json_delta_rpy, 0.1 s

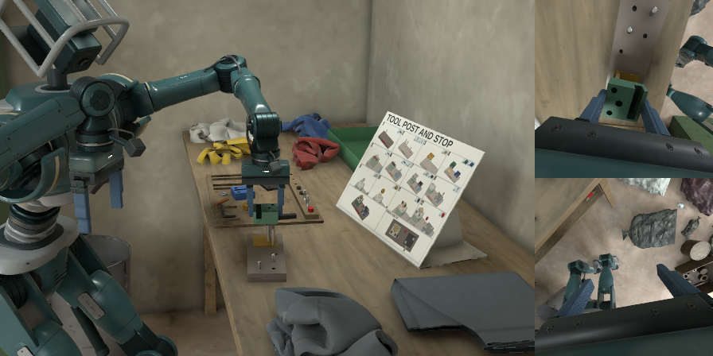R 290 -331 1059, 0 0 -100, 0 -100 0, 110. L 466 137 903, 0 0 -100, -96 -28 0, 58. Base. Camera 857 -1369 1519, -24 92 -32, 97 25 0

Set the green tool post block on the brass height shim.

{"left": {"position": {"x": -0.4, "y": 0.0, "z": -2.7}, "grip": 0.43}}
